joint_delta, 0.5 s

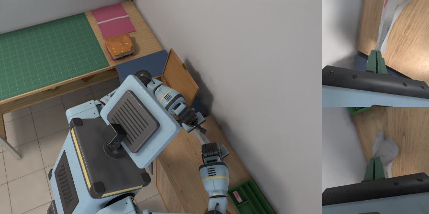R joints 127 34 -93 101 -108 79 -23, 599 -138 153, 44 2 -90, -90 -4 -44, 2. L joints 123 23 -89 98 68 -87 -12, 589 72 148, 44 2 -90, -90 -5 -44, 2. Torso joints 373. Base. Camera 81 -514 1445, 24 51 -83, 91 -41 1

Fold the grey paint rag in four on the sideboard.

R437548446656295466656498 L453520423643326514656498 T502 B500500500
